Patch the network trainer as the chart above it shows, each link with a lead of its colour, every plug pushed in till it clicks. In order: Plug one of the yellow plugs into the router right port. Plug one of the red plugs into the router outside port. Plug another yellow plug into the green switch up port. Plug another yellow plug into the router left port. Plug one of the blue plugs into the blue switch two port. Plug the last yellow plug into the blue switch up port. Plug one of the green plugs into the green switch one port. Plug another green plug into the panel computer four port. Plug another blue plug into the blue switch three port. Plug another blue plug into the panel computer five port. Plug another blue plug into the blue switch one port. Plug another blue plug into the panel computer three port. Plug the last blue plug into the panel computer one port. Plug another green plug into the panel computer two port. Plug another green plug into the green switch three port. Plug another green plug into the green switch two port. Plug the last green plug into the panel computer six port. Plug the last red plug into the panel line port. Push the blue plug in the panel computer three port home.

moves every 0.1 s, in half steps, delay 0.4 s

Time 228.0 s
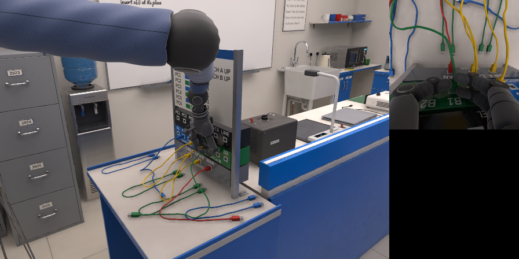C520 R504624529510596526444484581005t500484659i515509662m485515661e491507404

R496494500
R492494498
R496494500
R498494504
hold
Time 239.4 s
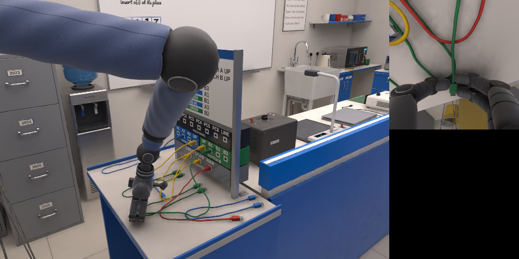C520 R439664479477597505503506400007t500481659i515508659m485515660e490514394

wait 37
R497496501
R498490499t500519489i500487493m500486493
R498480499t500518489
R497464501t500515492i500489495m500489495
R499448506500502500500t500515491
R504434511499510497500
R506426516497522496500m500488494
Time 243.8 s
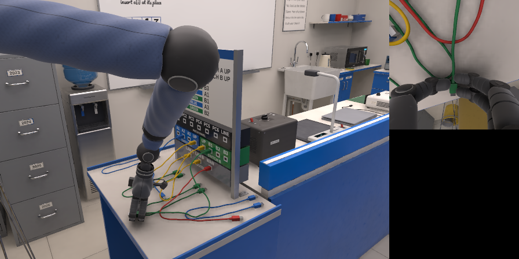C520 R439663479477597505503505400007t500482659i515509659m485515660e490513394

R509424522493538496500e505460494
R513424528493552496500t500517489i500487493m500487493e504460502
R513430533494558495500t500519488i500486492m500485492e503470499
R516436535494560495500t500521487i500484491m500484492e503476499
R517444533495560496500e501480507
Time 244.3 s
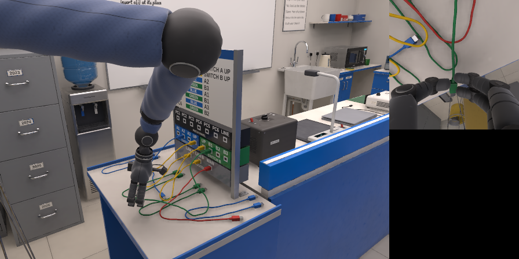C520 R440647481479598506491505400007t500482660i515509660m485515660e490506391

R518450536495562496500
R517454537497562496500
R517454537500562496500
R517458537500562496500
R519462538502562496500e500490518
